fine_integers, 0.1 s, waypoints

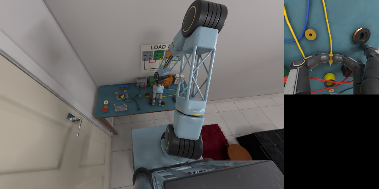R 539 -36 805, -11 4 -99, -97 23 12, 5, tips 0 -17 157, 30 100 173, 0 11 159, -30 102 173. Camera 12 195 1666, 55 -9 -83, -15 -99 0
53927,-3608,80508,19010,-24148,-1509,451,0,-1654,15738,3034,10004,17301,0,1127,15913,-3034,10195,17294

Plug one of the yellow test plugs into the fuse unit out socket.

53904,-3643,80298,19015,-23988,-1520,0,0,-154,14833,3034,9441,17648,0,-1220,14402,-3034,9502,17634
